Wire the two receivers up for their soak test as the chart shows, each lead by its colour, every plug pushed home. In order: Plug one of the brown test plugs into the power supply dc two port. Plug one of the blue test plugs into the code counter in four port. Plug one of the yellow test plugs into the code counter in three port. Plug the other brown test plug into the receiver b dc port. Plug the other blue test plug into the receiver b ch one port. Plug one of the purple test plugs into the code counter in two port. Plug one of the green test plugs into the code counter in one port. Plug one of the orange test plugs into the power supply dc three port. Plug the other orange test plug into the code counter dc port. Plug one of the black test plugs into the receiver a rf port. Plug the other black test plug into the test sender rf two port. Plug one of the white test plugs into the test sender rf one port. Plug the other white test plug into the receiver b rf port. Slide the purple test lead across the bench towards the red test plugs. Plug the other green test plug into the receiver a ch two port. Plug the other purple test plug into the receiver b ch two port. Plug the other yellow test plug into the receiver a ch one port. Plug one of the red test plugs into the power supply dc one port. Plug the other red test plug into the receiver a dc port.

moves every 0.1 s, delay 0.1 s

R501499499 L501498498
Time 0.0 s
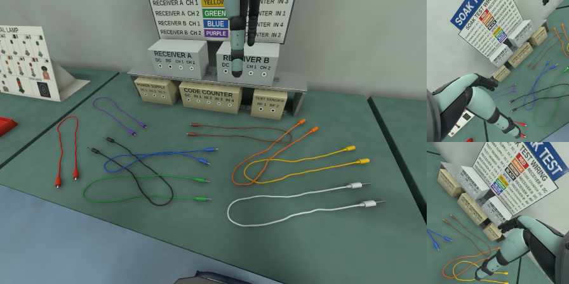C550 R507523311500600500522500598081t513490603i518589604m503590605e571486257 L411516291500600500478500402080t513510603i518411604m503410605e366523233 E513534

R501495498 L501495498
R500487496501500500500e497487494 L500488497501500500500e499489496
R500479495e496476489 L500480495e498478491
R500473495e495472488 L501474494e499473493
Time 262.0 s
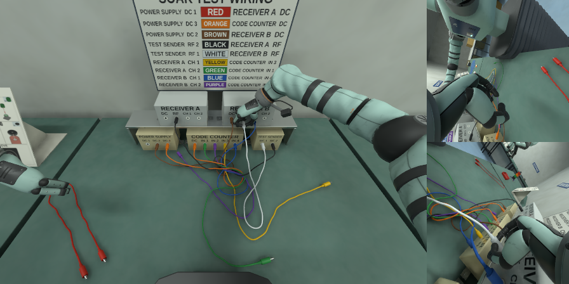C547 R525600363499599514400500492001t516528590i515547592m505537553e587553300 L410588295512594532406500534008t515475590i514445592m505464562e371517226 E500539

hold
hold
R500498501501499501500
R501498504502499501500
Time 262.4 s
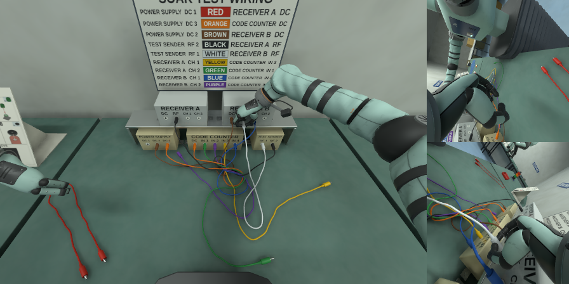C547 R525600363499599514400500491001t516528590i515547591m505537553e587553300 L410588295512594532406500534008t515475590i514445592m505464562e371517226 E500539

R501499505502500500500
R500498505503500500500
R500498505504500501500
R501499506503500501500
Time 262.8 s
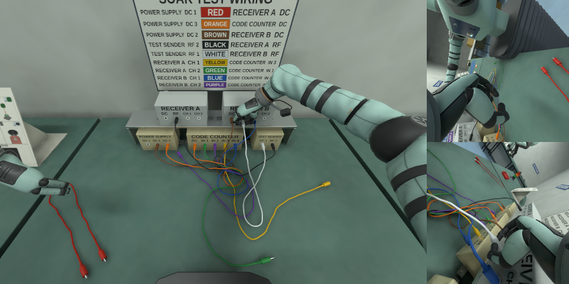C547 R525600366498598518400500491001t516528590i515547592m505537553e586554301 L410588295512594532406500534008t515475590i514445592m505464562e371517226 E500539

R501499506503499500500
R501498507504498500500
R501498508504496500500
R501499508503496500500
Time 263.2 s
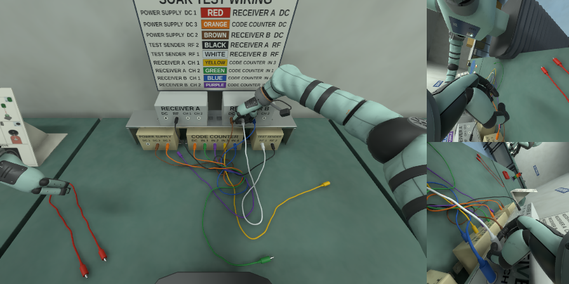C547 R525600368497597522401500488001t517528590i515547592m505537553e585555302 L410588296512594532406500534008t515475590i514445592m505464562e371517227 E500539

R502499509502496501500
R502499508502495501500
R501499508
R501499507501498499500
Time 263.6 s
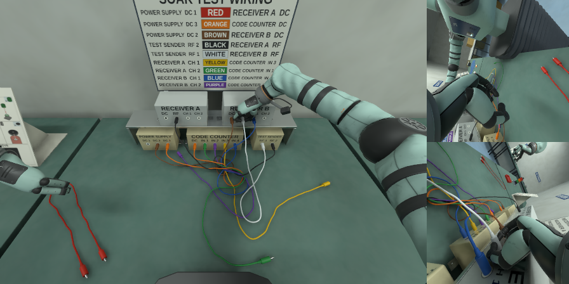C547 R525600371494597525402499481001t518528590i515547591m505537553e582556302 L410588296512594532406500534008t515475590i514445592m505464562e371517227 E500539

Rt500520487i505481486
R502499506
R502499506
hold
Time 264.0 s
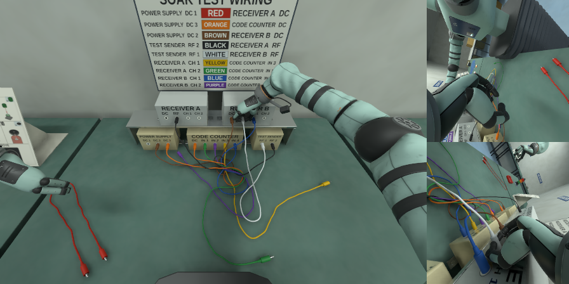C547 R525600372495597525402500480001t519529590i515547591m505537553e581556304 L410588296512594532406500534008t515475590i514445592m505464562e371518228 E500539

hold
R502499503t498515492i503485491
R502499500t499505498i501494498
R502496491t500499500i500501500
R501492481t500499500
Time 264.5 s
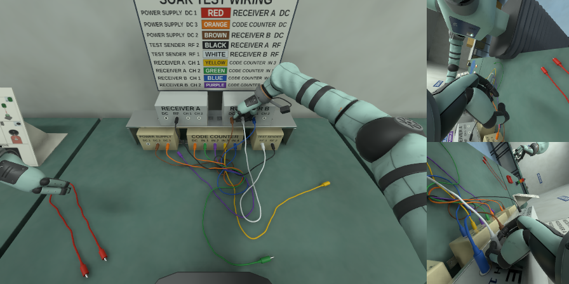C547 R525600371495597526402500480001t520528590i516547592m505537553e581556303 L410588296512594532406501534008t515475590i514445592m505464562e371518227 E500539

R500480471499499501500t501498499i500502499e525487491
R497471465499498501500t501498499i500502499e522481491
R486480462497495499500t498497500i499506500m500499503
R475496462495491499500t497498501m500499506
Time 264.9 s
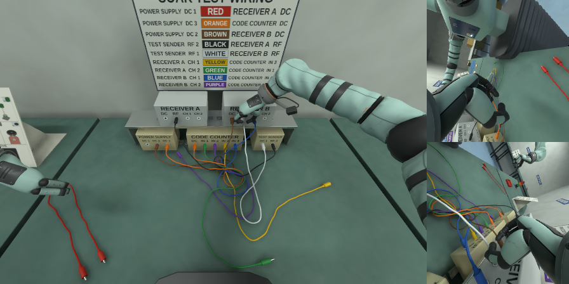C547 R524593360494597525402500479004t520526590i515549591m505537553e592550297 L410588295512594532406500534008t515475590i514445592m505464562e371517225 E500539

R468510465494490499500t496499501m500499506
R466517468494490499500m500500505
R465519470494490498500t498500500m500500504
R465520471494489498500
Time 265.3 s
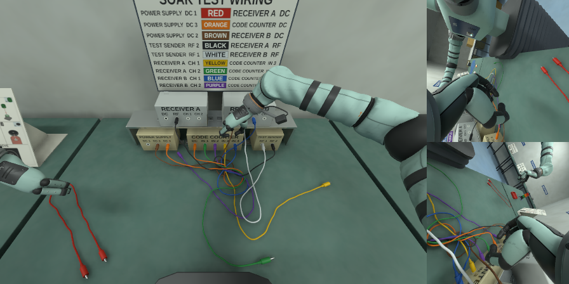C547 R511596345494598517406500466008t516524590i515554592m505536559e589552299 L410588295512594532406501534008t515475590i514445592m505464562e371517226 E500539

R465522472495490498500t499500500
R465524475495490498500e468513509
R470528480496490498500e468515507
R477531485497492498500e472519503
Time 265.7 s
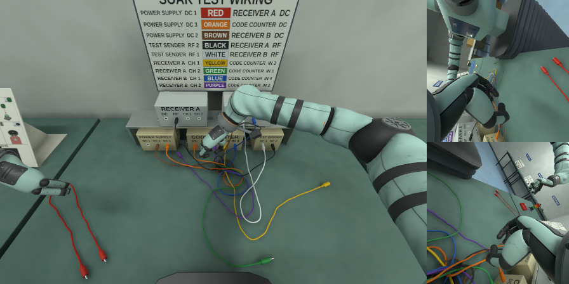C547 R497605334495599509412500453008t515524590i515554592m505536562e576557303 L410588295512594532406500534008t515475590i514445592m505464562e371517226 E500539

R488528491498496499500e482518500
R498522496e492515498
R501512498500500501500e497509498
R501504499
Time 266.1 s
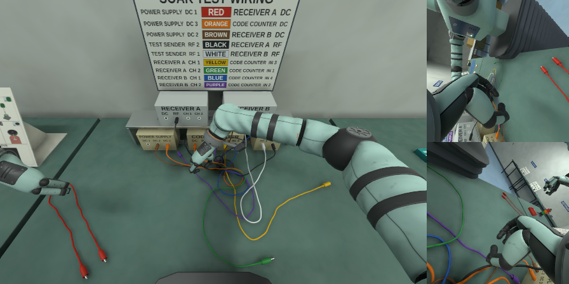C547 R489620328497600504417500445008t515524590i515554592m505536562e569564304 L411588295512594532406501534008t515475590i514445592m505464562e372517226 E500539

hold
hold
hold
hold
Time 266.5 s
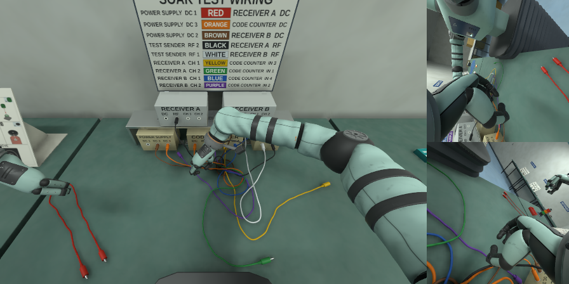C547 R488621328496600504417499445008t515524590i515554592m505536562e568565304 L410588295512594532406500534008t515475590i514445592m505464562e371517226 E500539

hold
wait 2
R502498499
hold
hold
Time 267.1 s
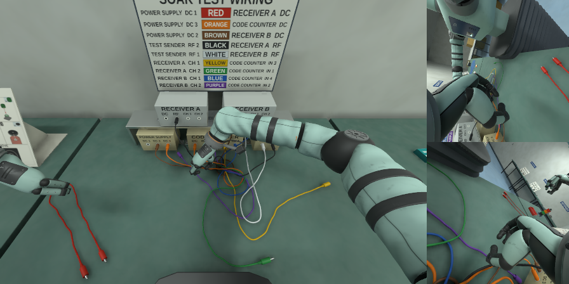C547 R489621328496600504417499445008t515524590i515554592m505536562e569565303 L410588295512594532406501534008t515475590i514445592m505464562e372517226 E500539

hold
R500512499
R500525499
R500528499501499500500
R500525499
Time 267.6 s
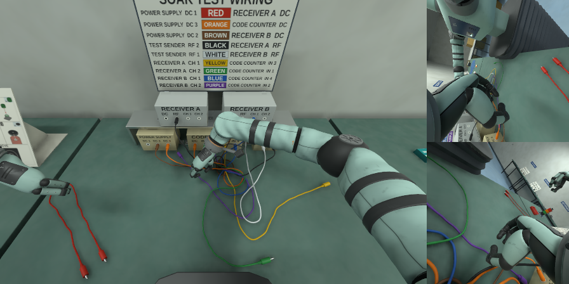C547 R488625328496600504417499445008t515524590i515554592m505536562e567569303 L410588295512594532406500534008t515475590i514445592m505464562e372517226 E500539

R500519499
R500514498
R501510499
R501506499
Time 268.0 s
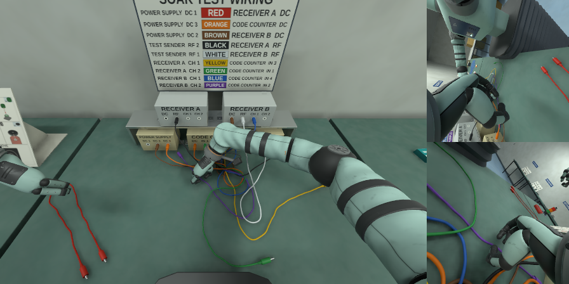C547 R488636328496600504417499444008t515524590i515554592m505536562e565575301 L410588295512594532406500534008t515475590i514445592m505464562e372517226 E500539

R501502499
hold
R501500499500500499500
hold
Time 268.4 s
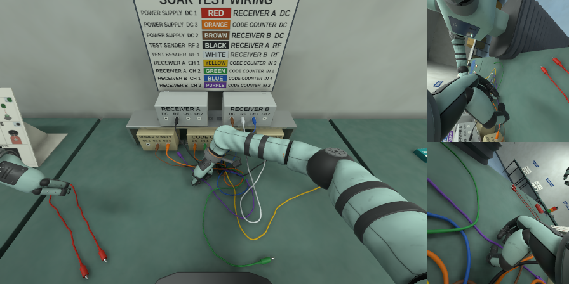C547 R488639328497600504417500444008t515524590i515554591m505536562e564576301 L410588295512594532406501534008t515475590i514445592m505464562e372517226 E500539

hold
Rt500503500i500498501
Rt500505500i501496501
hold
Ri501496501
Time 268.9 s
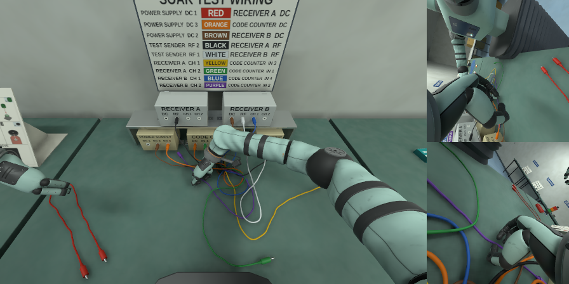C547 R488639328497600504417500444005t515526590i515552591m505536562e564576301 L410588295512594532406501534008t515475590i514445592m505464562e372517226 E500539

Ri500496501
Ri500496501
Rt500502500i500496501
Rt499503500i500496500
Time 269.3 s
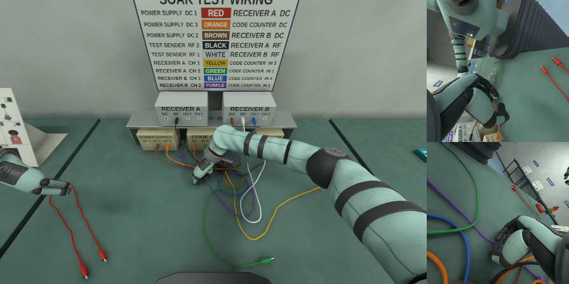C547 R488639328497600504417500444000t515529590i516547591m505536562e564576301 L410588295512594532406501534008t515475590i514445592m505464562e372517227 E500539

Rt499504500i500496500
Rt500504500i501496500
Rt500504500
Rt500505500i500496500
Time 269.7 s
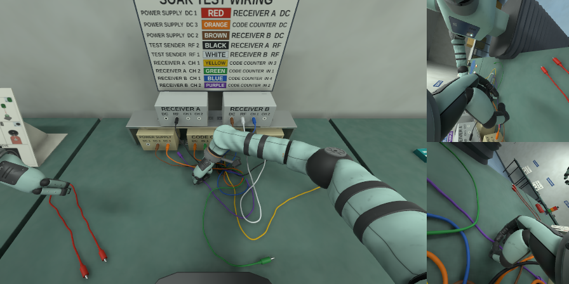C547 R488638328497600504417500444000t515532591i516544592m505536562e564576301 L410588295512594532406500534008t515475590i514445592m505464562e372517227 E500539

Rt500502499i500498499
Rt500505497i500495497m500500499
Rt501508495i502493495m500500497
hold
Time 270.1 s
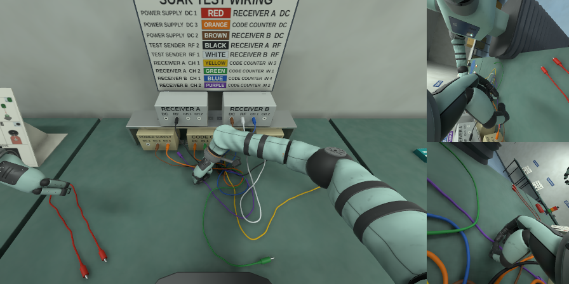C547 R488638329497600504417500444000t515532591i516544592m505536562e564576301 L410588295512594532406500534008t515475590i514445592m505464562e371517227 E500539

Rm500500497
Rm500500497
hold
Rm500500497
hold
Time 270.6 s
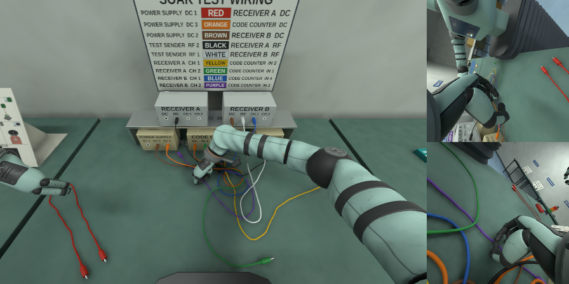C547 R488639329497600504417500444000t515532591i517544591m505536557e564576301 L410588295512594532406501534008t515475590i514445592m505464562e372517226 E500539

Rm500500497
hold
Rm500501498
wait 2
R502498493m500501499
R502497486
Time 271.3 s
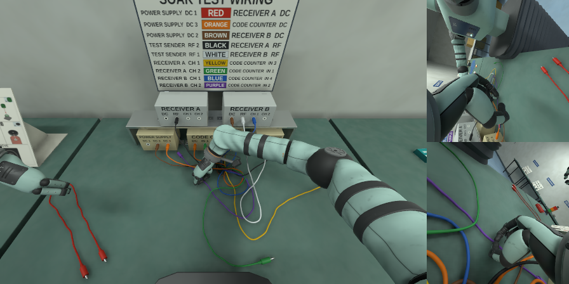C547 R488639329497600504417500444000t515532591i517544591m505537553e564576301 L410588295512594532406501534008t515475590i514445592m505464562e372517226 E500539

R500496482500503500500
R498495479500506500500e513495501
R496495477500508501500e512494501
R494497476500510501500
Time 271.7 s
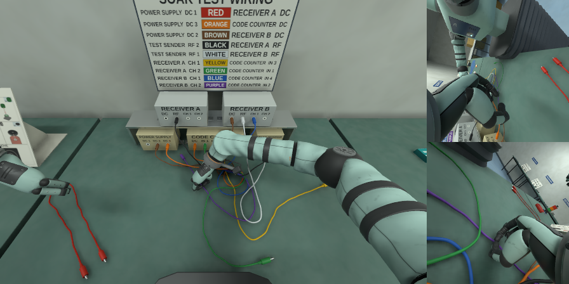C547 R488638322498600505415501447000t515532591i517544591m505538552e569574301 L410588295512594532406501534008t515475590i514445592m505464562e372517226 E500539

R493498477500511500500
R492498477499511500500
R492498477499509501500
R493498479500507501500
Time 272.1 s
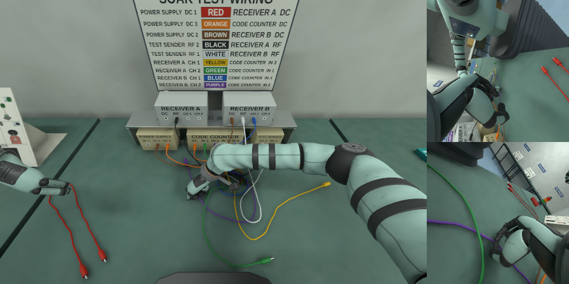C547 R484637311498600505407501463000t515532591i517544591m505538552e573572301 L410588295512594532406501534008t515475590i514445592m505464562e372517226 E500539

R495498483
R496498486
R498499492
hold
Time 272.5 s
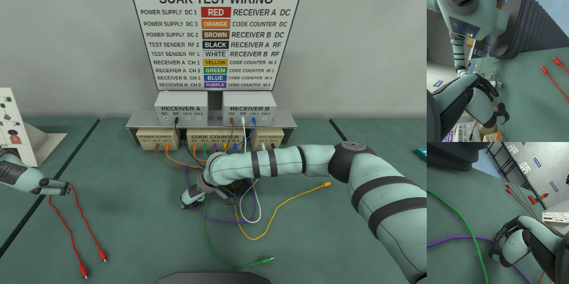C547 R481636304498600506405500469000t515532591i517544591m505538552e572571301 L410588295512594532406501534008t515475590i514445592m505464562e372517226 E500539

hold
R501498499
R500498497
R497499490
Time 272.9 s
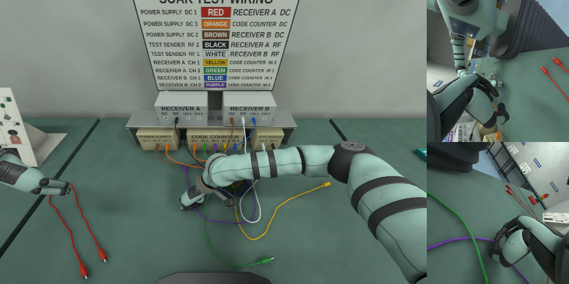C547 R481637303498600505405500468000t515532591i517544591m505538552e572571301 L410588295512594532406501534008t515475590i514445592m505464562e372517226 E500539

R494500482500501500500
R493500481500506500500
R493500482500511500500
R492500480500514500500
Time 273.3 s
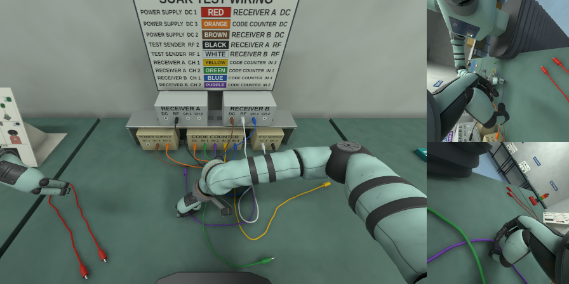C547 R479637297498600505404500472000t515532591i517544591m505538552e571572301 L410588295512594532406501534008t515475590i514445592m505464562e372517226 E500539

R492500479500514500500
R493499481500512500500
R493499482500509500500
R493499484500505500500
